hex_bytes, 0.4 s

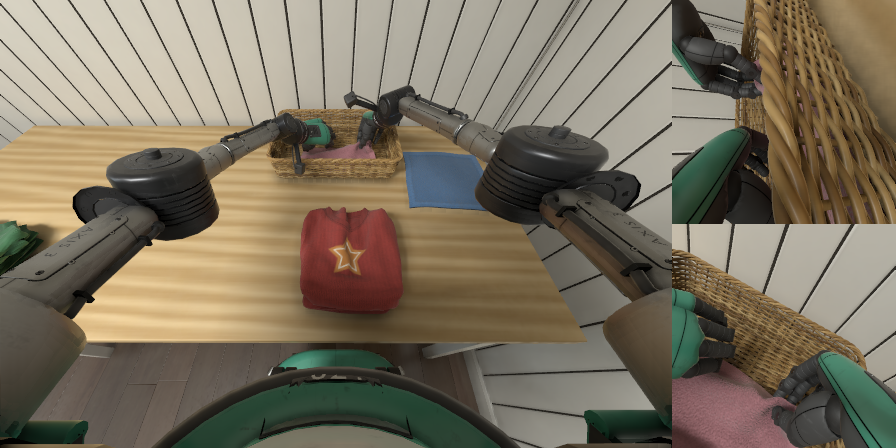R 82 439 618, -21 98 1, 0 -1 100, 2, tips 16 43 122, 21 61 126, 4 59 125, -13 55 122, -28 56 109. L -63 466 643, -16 78 61, -95 5 -32, 53, tips 15 -13 124, 21 -80 126, 4 -81 125, -12 -82 122, -28 -83 109. Base. Head 0 49. Camera 501, 0 82 57, 100 0 0

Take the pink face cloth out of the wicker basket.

800800800800800800FFF800800800800800800800800800800800800800800800853807863800800800729800800800800800800800800800800800800800800800800800800800800
